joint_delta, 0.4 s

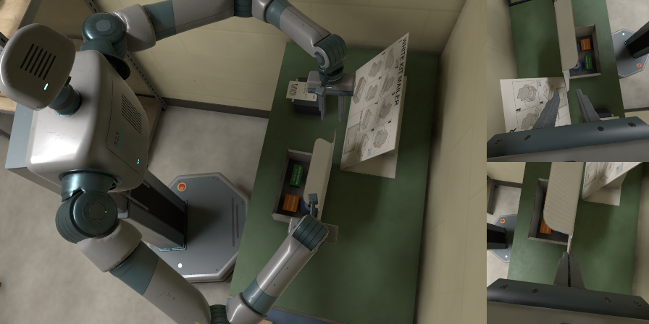R joints 40 39 -45 105 62 -92 -27, 581 -207 198, 6 24 -97, 96 -27 -1, 2. L joints 69 31 -71 89 79 -85 -52, 663 120 285, 2 -25 -97, -96 26 -8, 42. Torso joints 911. Camera 573 -472 1483, -15 36 -92, 98 -3 -17

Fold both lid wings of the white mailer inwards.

R498501502501503503498499 L457449484385502527434500
